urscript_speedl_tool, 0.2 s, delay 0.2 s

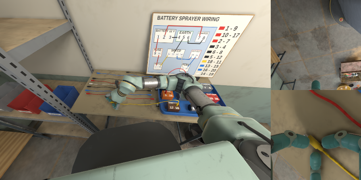R -153 525 327, -52 85 9, 84 53 -15, 22, tips 0 -19 133, 16 9 132, -17 9 132. L -410 206 50, 0 100 0, 99 0 17, 142, tips 0 82 147, 71 -41 147, -71 -41 147. Base. Head -10 50. Camera 531, 0 77 64, 100 0 0

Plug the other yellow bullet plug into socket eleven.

speedl(in_tool([0.000, 0.000, 0.000, 0.00, 0.00, 0.00]), a=5) # right
rq_move(238) # right
set_thumb([0.000, 0.009, 0.002]) # right
set_index([-0.009, -0.007, 0.000]) # right
set_middle([0.011, -0.007, 0.000]) # right
speedl(in_tool([0.000, 0.000, 0.000, 0.00, 0.00, 0.00]), a=5) # left
rq_move(0) # left
set_thumb([0.000, 0.000, 0.000]) # left
set_index([0.000, 0.000, 0.000]) # left
set_middle([0.000, 0.000, 0.000]) # left
set_base([0.000, 0.000, 0.00])
set_head([0.00, 0.00])
